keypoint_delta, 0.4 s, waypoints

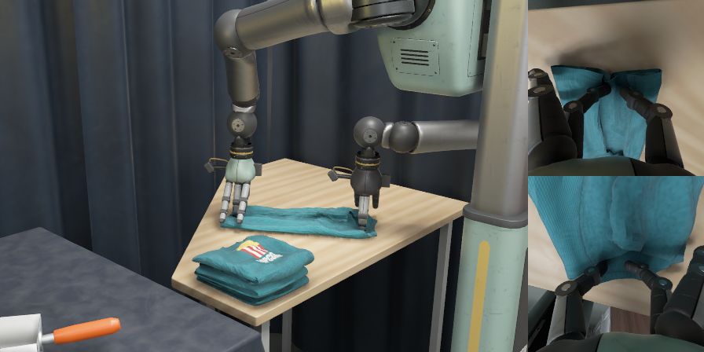R 256 584 1548, -1 100 3, 22 -3 98, 24, tips 0 -22 145, 23 102 129, 0 20 146, -23 102 129. L -55 585 1623, -1 100 -4, 22 4 98, 11, tips 0 14 144, 23 -97 134, 0 -15 146, -23 -101 131. Base. Camera 1353, 0 29 96, 100 -1 0

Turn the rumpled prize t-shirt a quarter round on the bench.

R489503461490499497515499500t500494502i500499501m500501500r500500500 L522501532500500507481500504t500502500i500495496m500501499r500499499 B500500500
